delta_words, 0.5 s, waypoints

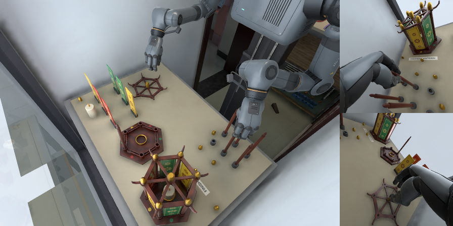R -48 581 742, 2 100 0, -40 0 -92, 30, tips 17 24 124, 26 70 124, 6 69 124, -13 40 67. L 262 552 344, -1 100 -3, 21 3 98, 1, tips 17 -39 123, 25 -59 125, 6 -54 124, -13 -40 59. Base. Camera 748, 3 79 61, 100 -4 0

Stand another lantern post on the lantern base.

R right 0 open 1t500500500i500500500m500500500r500500500 L left 72 up 32 away 15 cw 9 close 1t502487496i499509497m500505498r500499498 B500500500
